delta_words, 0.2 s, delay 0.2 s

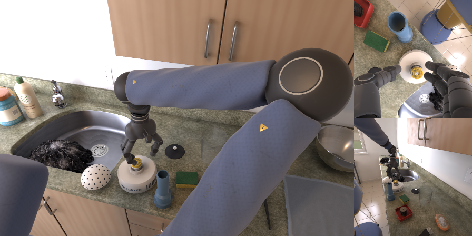R -118 651 589, -1 100 -3, -91 -2 -42, 57, tips 0 -40 176, 15 39 178, -15 39 178. Camera 1748, 1 62 79, 100 -2 0

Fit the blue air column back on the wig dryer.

R right 36 up 22 near 34 tipaway 1 ccw 40 tipleft 1t500500500i500500500m500500500
